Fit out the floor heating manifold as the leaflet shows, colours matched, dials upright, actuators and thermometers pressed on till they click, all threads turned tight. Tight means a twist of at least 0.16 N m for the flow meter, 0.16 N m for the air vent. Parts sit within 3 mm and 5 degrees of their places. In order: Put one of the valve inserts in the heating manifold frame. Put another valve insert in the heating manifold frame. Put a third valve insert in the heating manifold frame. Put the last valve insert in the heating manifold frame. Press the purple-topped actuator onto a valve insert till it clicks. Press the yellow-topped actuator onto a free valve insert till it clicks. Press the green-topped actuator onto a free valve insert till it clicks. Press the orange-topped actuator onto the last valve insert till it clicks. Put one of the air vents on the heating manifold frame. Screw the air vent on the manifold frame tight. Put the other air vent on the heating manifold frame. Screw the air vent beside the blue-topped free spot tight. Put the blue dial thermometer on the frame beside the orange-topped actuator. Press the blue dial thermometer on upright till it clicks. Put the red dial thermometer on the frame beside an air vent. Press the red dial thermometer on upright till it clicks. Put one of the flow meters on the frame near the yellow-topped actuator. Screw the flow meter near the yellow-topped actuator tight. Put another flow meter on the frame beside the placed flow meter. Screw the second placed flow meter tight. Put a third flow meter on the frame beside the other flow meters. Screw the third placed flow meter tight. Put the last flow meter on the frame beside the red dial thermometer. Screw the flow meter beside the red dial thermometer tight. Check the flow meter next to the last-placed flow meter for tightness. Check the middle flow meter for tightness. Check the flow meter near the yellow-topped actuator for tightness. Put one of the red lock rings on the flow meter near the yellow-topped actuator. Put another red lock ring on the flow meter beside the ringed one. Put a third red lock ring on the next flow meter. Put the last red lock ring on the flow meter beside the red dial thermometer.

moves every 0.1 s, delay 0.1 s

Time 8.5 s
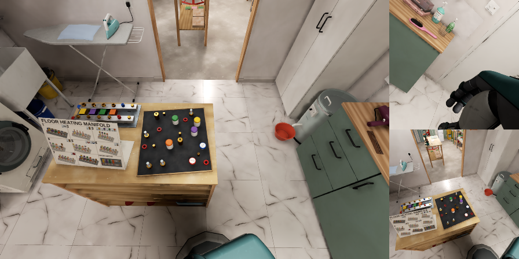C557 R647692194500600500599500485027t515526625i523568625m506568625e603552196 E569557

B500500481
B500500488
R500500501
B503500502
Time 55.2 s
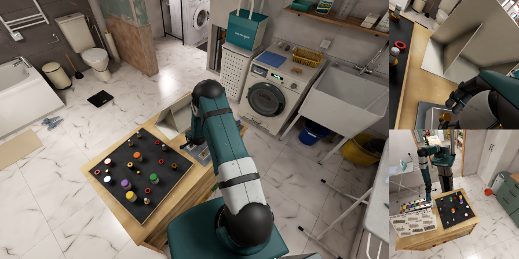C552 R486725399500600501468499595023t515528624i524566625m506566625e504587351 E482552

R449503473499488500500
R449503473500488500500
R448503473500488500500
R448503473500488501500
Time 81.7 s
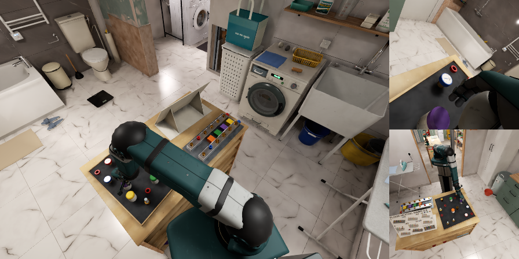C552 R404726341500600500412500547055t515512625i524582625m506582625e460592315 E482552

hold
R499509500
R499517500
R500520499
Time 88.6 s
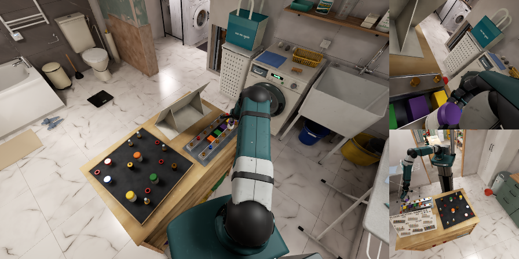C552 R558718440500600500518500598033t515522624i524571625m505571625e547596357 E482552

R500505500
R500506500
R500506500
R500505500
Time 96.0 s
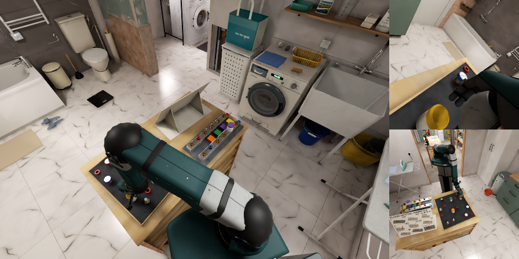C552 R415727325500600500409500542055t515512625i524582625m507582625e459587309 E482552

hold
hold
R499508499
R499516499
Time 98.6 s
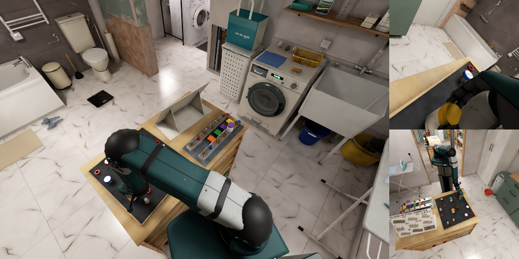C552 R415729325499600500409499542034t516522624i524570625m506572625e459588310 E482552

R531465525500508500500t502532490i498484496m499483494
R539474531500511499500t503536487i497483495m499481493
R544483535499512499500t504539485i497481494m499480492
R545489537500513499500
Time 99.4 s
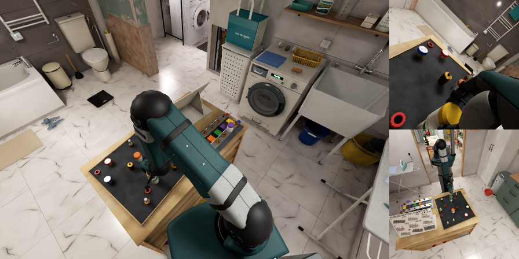C552 R448713352499600500429500571033t516522624i524570625m506571625e479573327 E482552

R548496538500514499500
R548496538500515500500
R548497538501515500500
R548497539501515500500
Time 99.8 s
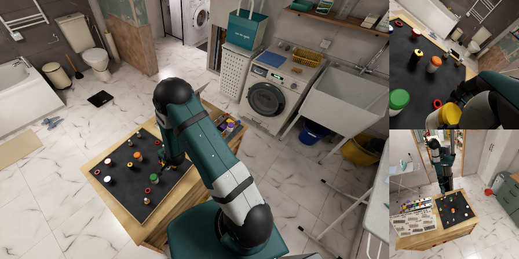C552 R466712367499600500445500584033t516522624i524570625m506571625e491572336 E482552

R548497538500514499500
R548497538500514499500
R548496538500514499500
R548496538500513500500
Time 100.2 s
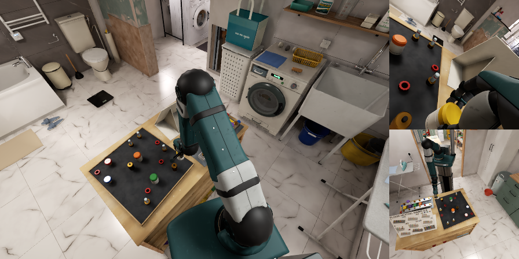C552 R482711381500600500461500592033t516522624i524570625m506571625e505571343 E482552

R548496537501513500500
R549496537501513500500
R549496537500512499500
R548496537500511499500
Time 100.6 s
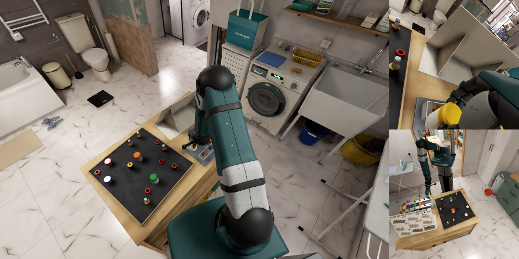C552 R501709396499600500479500598033t516522624i524570625m506571625e517571347 E482552

R548496537500511500500t503538485
R548496536501511500500
R548496536501510500500
R548496536500509499500
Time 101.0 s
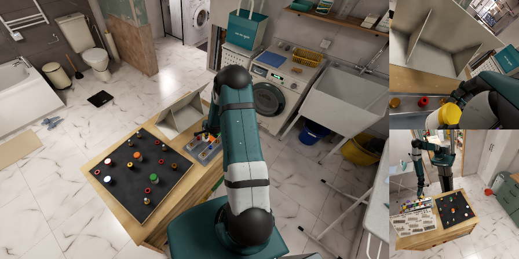C552 R519708411499600500494500600033t515522624i524570625m506571625e528574350 E482552

R548496536500509499500
R547496536500508500500
R547496536501508500500
R547496536501508500500
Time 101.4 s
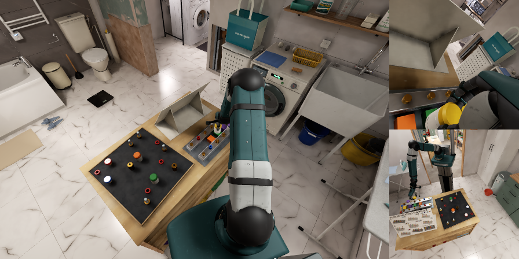C552 R538706426500600499507501600033t515522624i524570625m506571625e538579352 E482552

R547497535501507500500
R547498536501507500500
R546503535500506500500
R545509535500506500500
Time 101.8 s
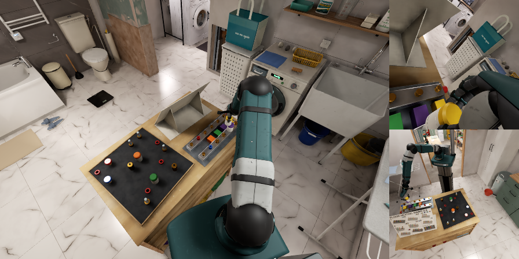C552 R556706442500600500517500598033t515522624i524570625m506571625e546589355 E482552

R537515528501505499500
R525520518
R513518509501501499500
R505510503
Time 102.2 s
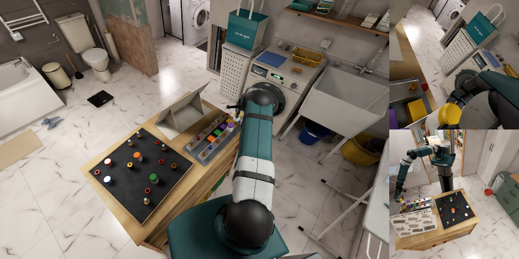C552 R569712452500600499523501597033t515522624i524570625m506571625e551604357 E482552

hold
hold
hold
R499501501t502538485
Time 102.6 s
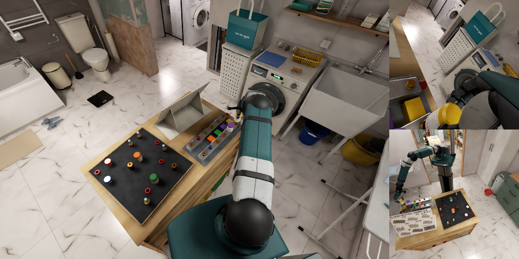C552 R570714453500600500523500597033t515522624i524570625m506571625e551605358 E482552

R498503502
R497504501
R498504501
R499505500
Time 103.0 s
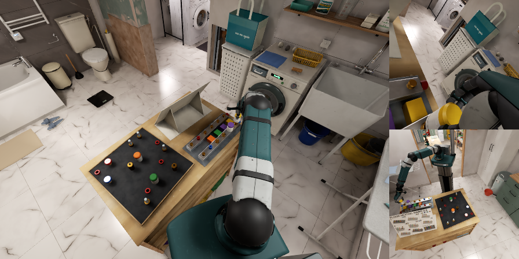C552 R569715453500600500523500597033t514522624i524570625m506571625e551606358 E482552

R500506500
R500506500
R500506500
R500505500
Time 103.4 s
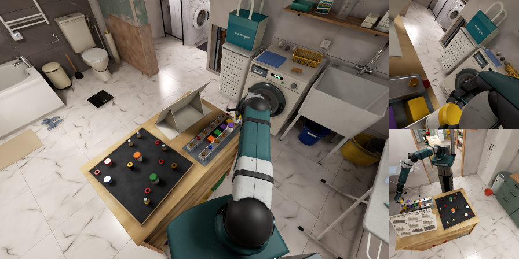C552 R569718453500600500523500597033t514522624i524570625m506571625e551609358 E482552

R500505500
R500506499
R500506499500500500500
R500506500
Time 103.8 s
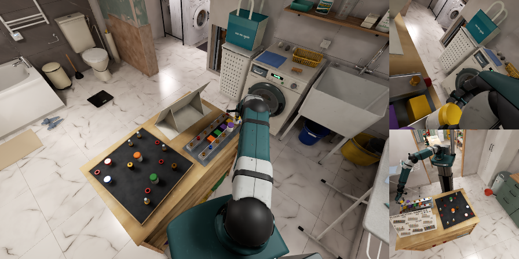C552 R569720453500600500523500597033t514522624i524570625m506571625e551611358 E482552

R500505500
R500505500
R500506500
R500506500
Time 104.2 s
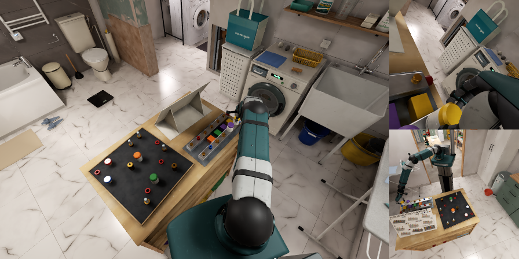C552 R569723453500600500523500597033t514522624i524570625m506571625e551613358 E482552

R500506500
R500505500
R500506499
R500506499
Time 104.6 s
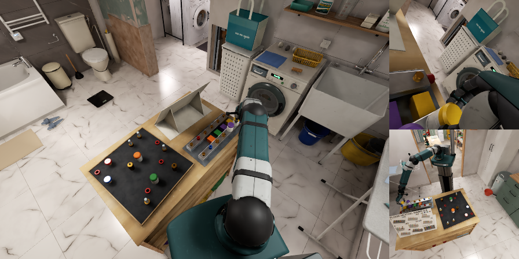C552 R569725453500600500523500597033t514522624i524569625m506571625e551615359 E482552

R500508499
R500511500
R500513499
R499515499t505539485
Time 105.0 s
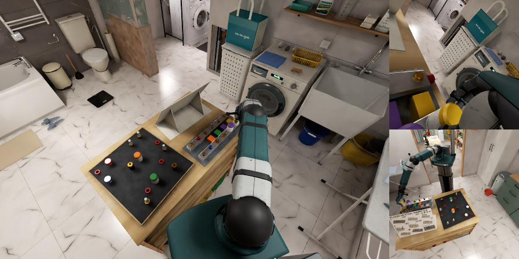C551 R569725454500600501523499597033t514521624i524569625m506571624e551617359 E482552

R500515499
R501502502500500500500
hold
hold
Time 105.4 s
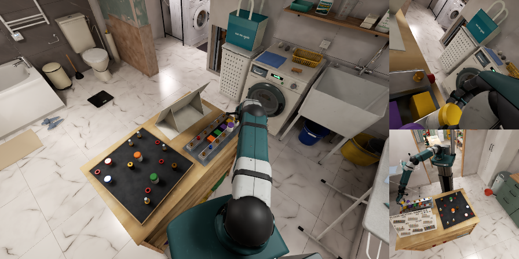C552 R569725454500600501523499597033t515521624i524568624m506570624e551616359 E482552

hold
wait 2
R500501501500500500500
hold
hold
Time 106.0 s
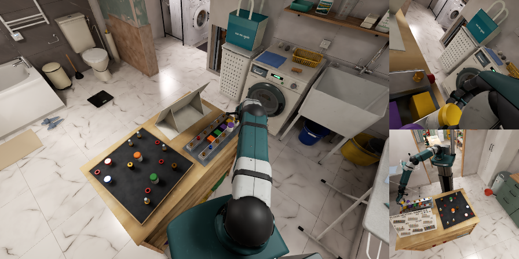C552 R569725454500600500522500597033t515521624i524568624m506570624e551616359 E482552

hold
R500500500
hold
hold
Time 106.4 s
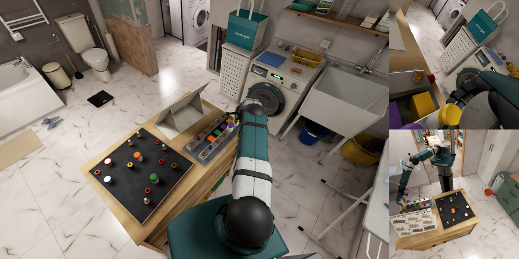C552 R569725453500600500522500597033t515521624i524568625m506570625e551616358 E482552

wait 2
Rt502524494i499491498m500489497
Rt500502500i500499500m500499500
Rt500498500i500502500m500502500
R500501501t500496500i500504500m500504500
Rt500492499i500509500m500509500
Rt501490499i500513500m500512500
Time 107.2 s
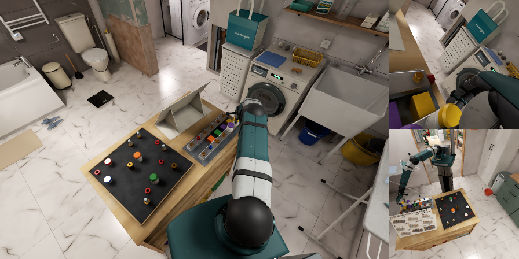C552 R569725454500600501523499597040t514517624i524571625m506573625e551616358 E482552

Rt501493500i500509500m501507500
Rt500498500
Rt500502500
Rt500502500
R500495500
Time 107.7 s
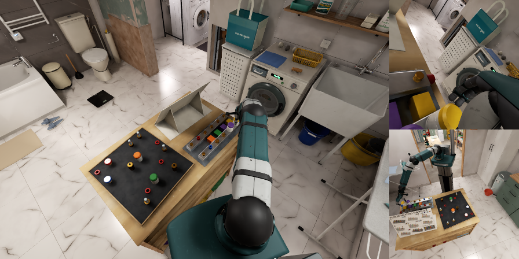C552 R569725454500600501523499597056t515511624i524582625m506582625e551616358 E482552

R500484500
R494477496500499500500
R483478486500498500500
R470485477500496500500
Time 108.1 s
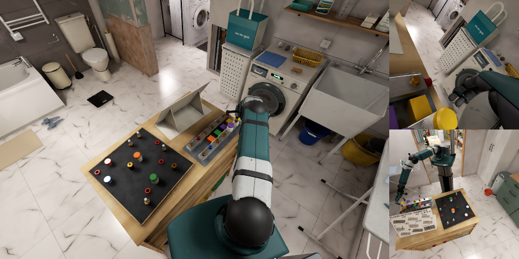C552 R566718451500600501521499598055t515511624i524582625m507582625e550606358 E482552

R461492470500495500500
R456498466499494500500
R455501465499494500500
R455503466499493500500
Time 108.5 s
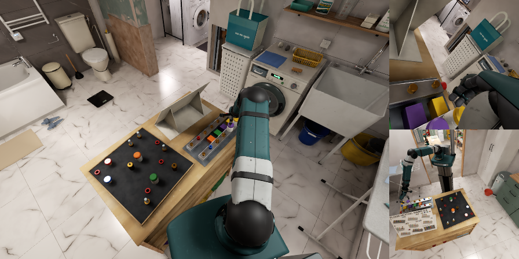C552 R552716440500600501514499599055t515511624i524582625m507582625e543592357 E482552

R454504466499493500500
R454505465499492500500
R454504465499492500500
R454504466499492500500
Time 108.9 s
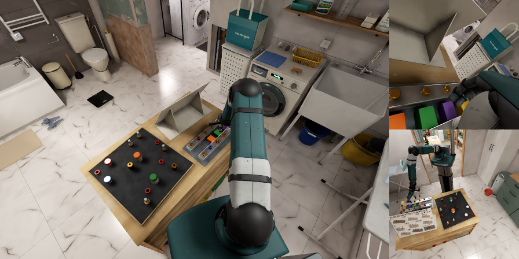C552 R532717423501600501502499600055t515511624i524582625m507582625e534586355 E482552

R454504466500491500500
R453504466500491500500
R453504465499491500500
R454504465499490500500
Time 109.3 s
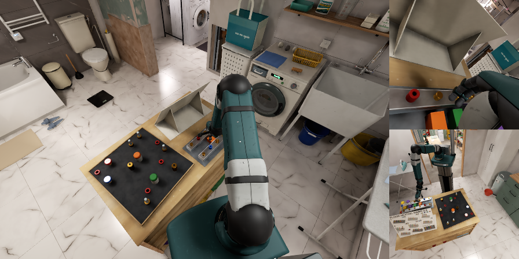C552 R516719411500600501491499600055t515511624i524582625m507582625e524583354 E482552

R454504465500489500500
R453504465500489500500
R453504465499489500500
R453504465499488500500
